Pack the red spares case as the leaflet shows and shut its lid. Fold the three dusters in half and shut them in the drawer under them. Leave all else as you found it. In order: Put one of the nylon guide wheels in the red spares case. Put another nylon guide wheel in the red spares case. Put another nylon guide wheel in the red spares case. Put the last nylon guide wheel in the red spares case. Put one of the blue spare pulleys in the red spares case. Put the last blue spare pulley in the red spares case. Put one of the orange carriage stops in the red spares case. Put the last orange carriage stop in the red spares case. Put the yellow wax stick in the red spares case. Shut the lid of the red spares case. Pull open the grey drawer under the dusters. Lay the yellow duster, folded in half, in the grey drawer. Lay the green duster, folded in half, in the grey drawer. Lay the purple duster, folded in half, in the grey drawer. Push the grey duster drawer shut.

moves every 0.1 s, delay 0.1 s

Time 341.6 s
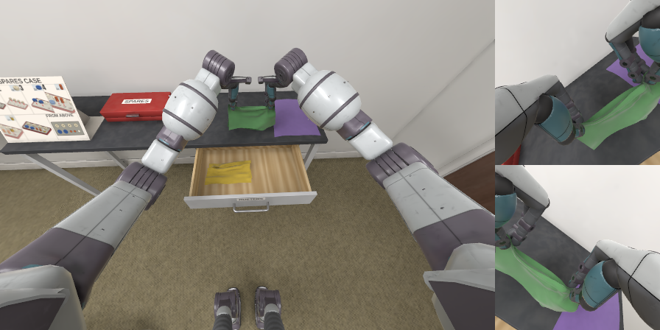C556 R525630419500600501486499599000t522538653i533555653m506558653e604604309 L481631418500600501494501400001t520461653i526442653m506438651e418619305 E498556

R518500476e525500483 L518501476
R518501476e524501482 L518500476
R517500476 L518500476
R518501477 L517501476
R518501477 L517500477
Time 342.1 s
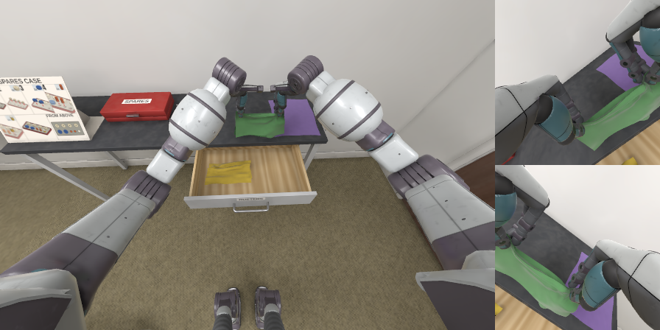C556 R535630407500600501486499599000t522538653i533555653m506558653e616604299 L491632405500600500494501400001t520461653i526442653m506438651e420625300 E498556

R518501477 L518501477
R518504479 L518505478
R518508480 L519507480e503506495
R519511482 L519511482500500500500e494499500
R519513483 L518513483e493498500
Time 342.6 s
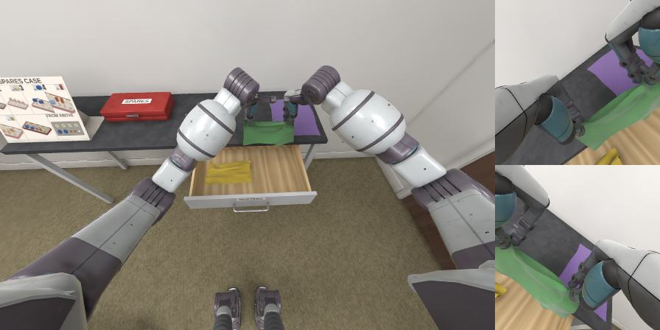C556 R545633395500600501486499599000t522538653i533556653m506558653e628605288 L501634394500600501494501400001t520461653i526442653m506438651e421628298 E498556

R518514484 L518514483e500503496
R516516484 L517516484
R513521489 L513521489
R508525495 L508524495
R503528499 L504528499
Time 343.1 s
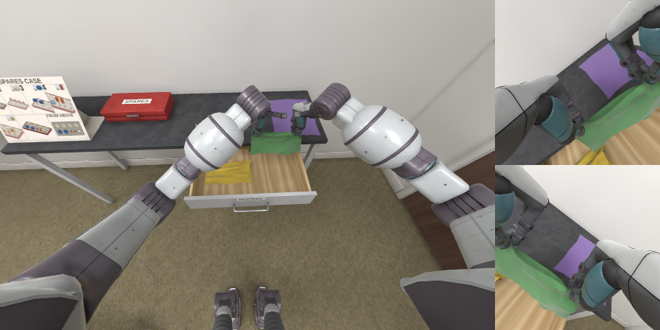C556 R552643389500600500486500599000t522538653i533555653m506558653e634606279 L508644388500600500494500400001t520461653i526442653m506438651e423632294 E498556

R502529500e500506493 L502530501
R502530500e500506494 L502529501
R503528500 L502528500
R502526499 L502526499
R501521500 L502521500
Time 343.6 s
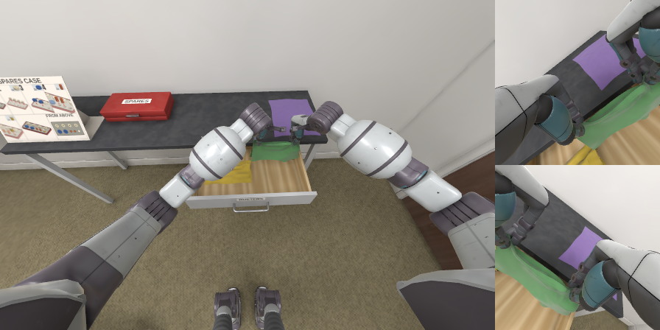C556 R553658389500600500486500599000t522538653i533556653m506558653e633610275 L510660387500600500494500400001t520461653i526442653m506438651e424636289 E498556

R501516500 L501516500
R501512500 L500512500
R501506500 L500506500
hold
hold
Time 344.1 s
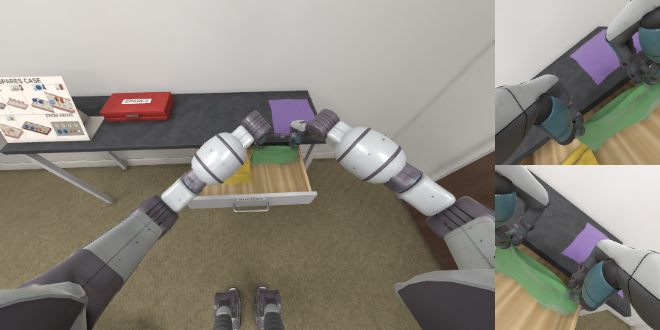C556 R554664389500600500486500599000t522538653i533556653m506558653e633611274 L510665387500600500494500400001t520461653i526442653m506438651e424637287 E498556

hold
hold
hold
hold
L500499500
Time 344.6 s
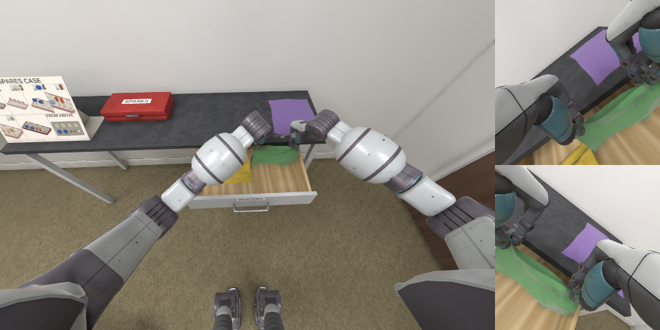C556 R554664389500600500486500599000t522538653i533556653m506558653e633611274 L510665387500600500494500400001t520461653i526442653m506438651e424637287 E498556

hold
L500499501
Le498497502
hold
hold
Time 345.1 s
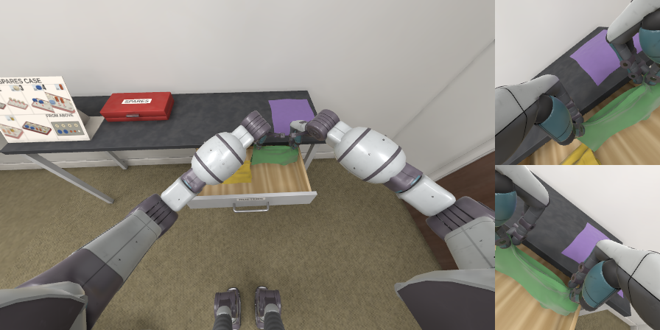C556 R554664389500600500486500599000t522538653i533556653m506558653e633611274 L510665388500600500494500400001t520461653i526442653m506438651e423637288 E498556

hold
hold
hold
hold
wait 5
R498498498 L498498498
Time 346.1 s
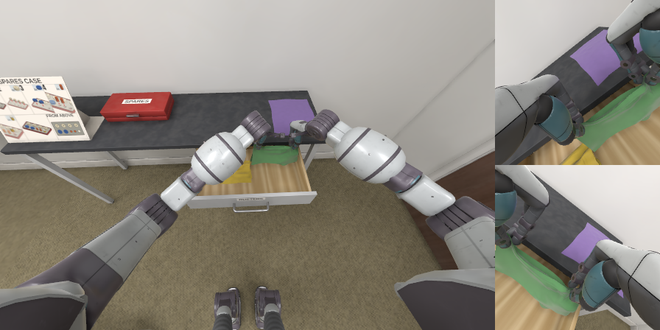C556 R554664389500600500486500599000t522538653i533556653m506558653e633611274 L510665388500600500494500400001t520461653i526442653m506438651e423637288 E498556

R496495497 L496496496
R494492495 L493493495
R492491493 L492493493
R491494491 L492495491
R492498490 L492498490
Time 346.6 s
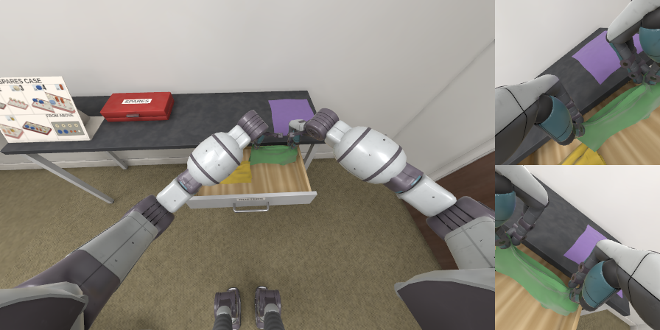C556 R551660386500600501486499599000t522538653i533556653m506558653e633612274 L507662384500600501494501400001t520461653i526442653m506438651e420637286 E498556

R494500491 L493500491
R495501494 L495501494
R497501497 L498501497
hold
hold
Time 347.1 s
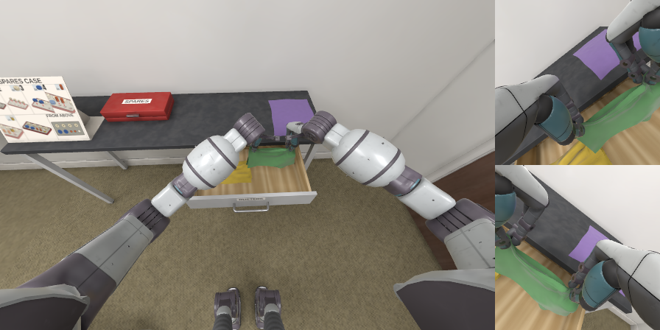C556 R548661383500600500486500599000t522538653i533556653m506558653e633612273 L505662382500600500494500400001t520461653i526442653m506438651e418638284 E498556

L500500500
hold
hold
hold
hold
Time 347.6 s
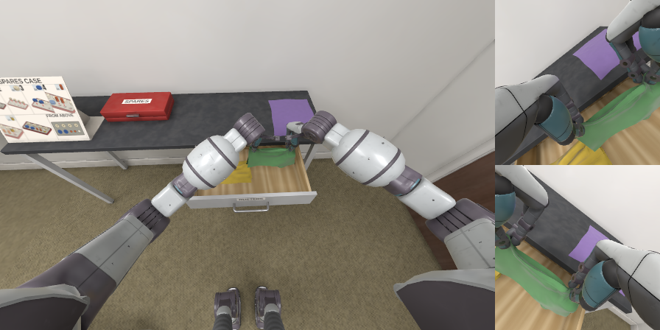C556 R548661383500600500486500599000t522538653i533556653m506558653e633612273 L505662381500600500494500400001t520461653i526442653m506438651e418638284 E498556

hold
hold
hold
hold
hold
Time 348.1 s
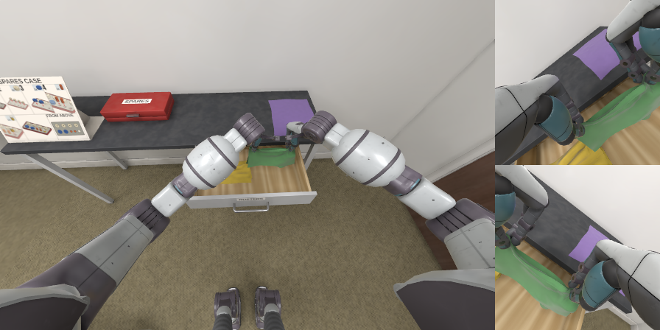C556 R548661383500600500486500599000t522538653i533556653m506558653e633612273 L504662381500600500494500400001t520461653i526442653m506438651e418638284 E498556

hold
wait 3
R500500497 L500500497
R500500493 L501500494
R501500490 L501500490
R501500487 L501500487
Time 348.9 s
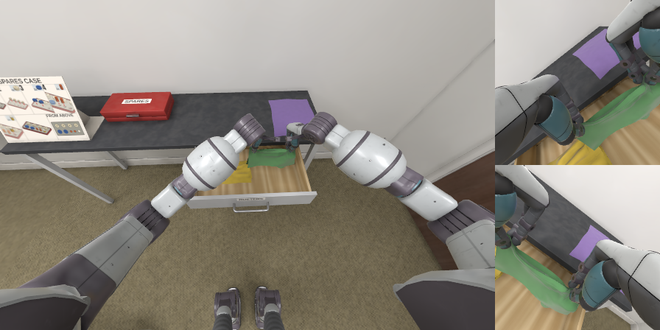C556 R549661380500600500486500599000t522538653i533556653m506558653e634612272 L505662379500600500494500400001t520461653i526442653m506438651e417639282 E498556

R501500484 L501501483
R502500481 L501501481e495504492
R502500480 L502500480e494504493
R502500481 L502499481
R501501481 L502501480
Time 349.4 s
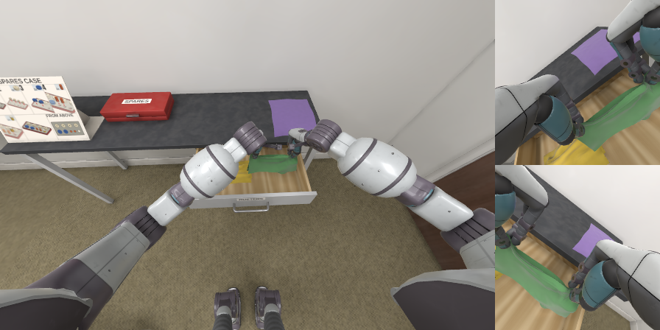C556 R549661370500600501486499599000t522538653i533556653m506558653e638611265 L506662369500600501494501400001t520461653i526442653m506438651e415641278 E498556

R502499481e511492489 L501500480
R502500480 L501501481
R502500480 L502500481
R501502480 L502502480
R501501481 L502500481
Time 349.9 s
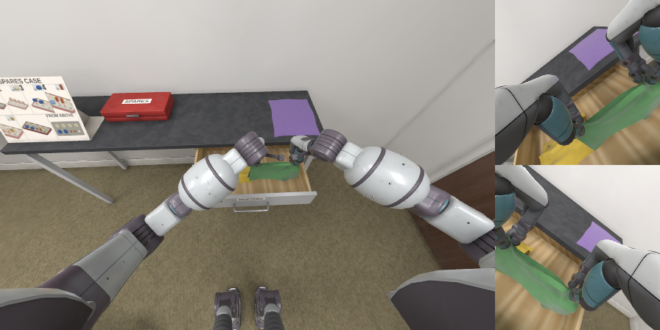C556 R550661360500600501486499599000t522538653i533556653m506558653e643608259 L507662359500600501494501400001t520461653i526442653m506438651e413644272 E498556

R502500481 L502500481
R502500480 L501500480
R502501480 L501501480e496503492
R502503481 L502503481e496503492
R501506482 L502505482e497504490
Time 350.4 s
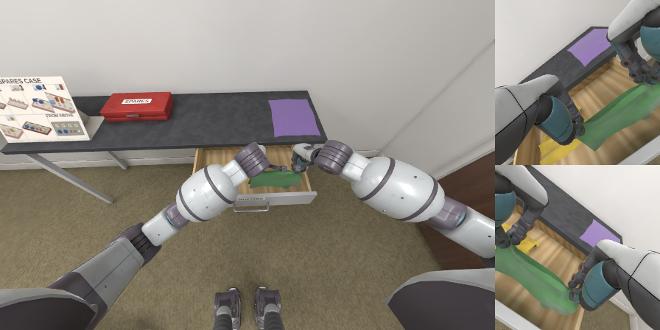C556 R551661350500600501486499599000t522538653i533556653m506558653e648605252 L507663348500600501494501400001t520461653i526442653m506438651e412646267 E498556

R501508483 L501508483e498505489
R502511487 L501512487e498504489
R501513492 L502514492e498503491
R500513501 L501513502
R500513509 L500513510
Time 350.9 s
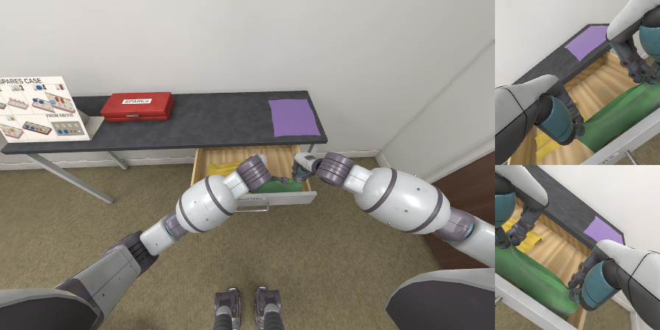C556 R552667344500600501486500599000t522538653i533556653m506558653e649606249 L508669343500600500493500400001t520461653i526442653m506438651e411648262 E498556

R500511515 L499511515
R499509517 L499509518
R499508518 L499507518
R500508518 L500507518
R500509517 L500509517
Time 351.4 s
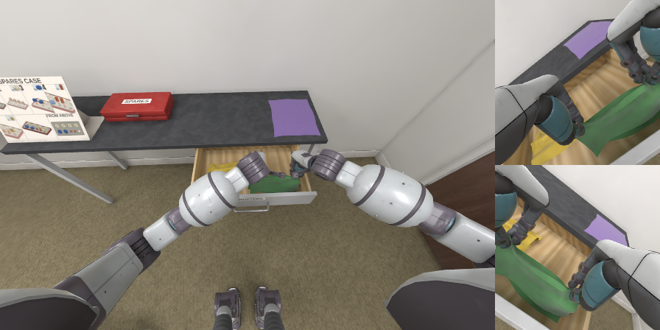C556 R552672353500600500486500599000t522538653i533556653m506558653e644610252 L508674352500600500494500400001t520461653i526442653m506438651e412647265 E498556

R499510517 L500510516
R499511516e494505509 L500511516e500498506
R499512515 L499512516e500497507
R500512515 L499512515
R500512515 L500512514
